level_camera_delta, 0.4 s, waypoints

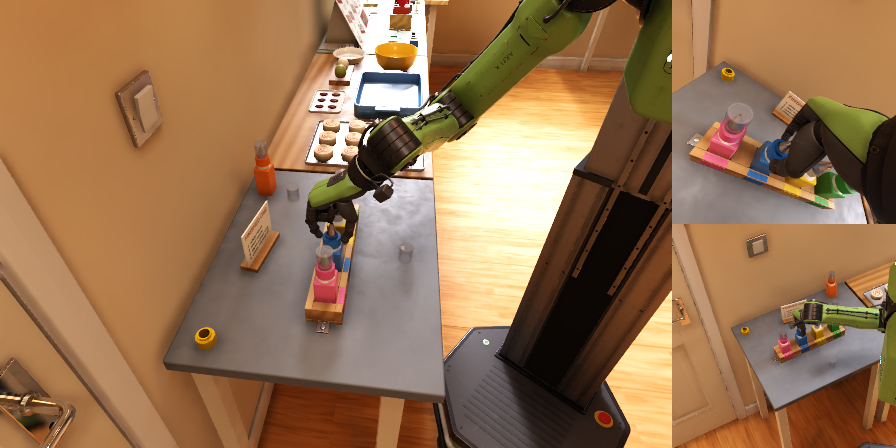R -21 541 599, 0 100 0, -97 0 24, 23, tips 17 19 124, 15 69 125, 6 45 70, -11 41 62. Base. Camera 657, -1 65 76, 100 2 0

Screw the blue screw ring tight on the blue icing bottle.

R500500500500500500490t479507500i519493500m500500500r500500500 B500500500
